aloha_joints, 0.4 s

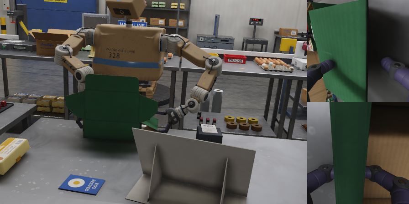R joints 78 7 -103 68 -68 -5 55, 409 -109 16, -1 6 -100, -12 99 6, 4, tips 0 -20 130, 0 1 129. L joints 61 60 -101 87 -18 37 39, 368 228 65, 10 -85 -51, -7 51 -86, 69, tips 0 43 143, 0 -43 144. Torso joints 547. Base. Camera 1950 437 693, -95 -13 -30, -15 99 6
[1.062, 1.040, -1.763, 1.511, -0.320, 0.652, 0.686, 0.55, 0.000, 0.043, 0.143, 0.000, -0.043, 0.144, 1.354, 0.123, -1.800, 1.196, -1.195, -0.086, 0.955, 0.03, 0.000, -0.020, 0.130, 0.000, 0.001, 0.129, 0.547, 0.000, 0.000, 0.000]

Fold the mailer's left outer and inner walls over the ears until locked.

[1.217, 1.038, -1.723, 1.751, -0.487, 0.399, 0.831, 0.53, 0.000, 0.043, 0.143, 0.000, -0.041, 0.144, 1.346, 0.122, -1.802, 1.190, -1.184, -0.083, 0.947, 0.00, 0.000, -0.005, 0.122, 0.000, -0.017, 0.116, 0.547, 0.000, 0.000, 0.000]
